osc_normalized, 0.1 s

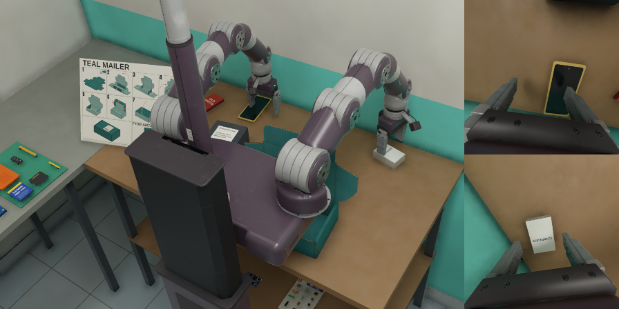R 571 -217 68, -1 0 -100, -97 26 1, 81. L 570 258 47, -1 0 -100, -3 100 0, 94. Base. Camera -718 -645 1311, 56 47 -69, 56 -82 -11

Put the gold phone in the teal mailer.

[0.000, 0.000, 0.000, 0.000, 0.000, 0.000, -0.73, 0.000, 0.000, 0.000, 0.000, 0.000, 0.000, -1.00, 0.000, 0.000, 0.000]
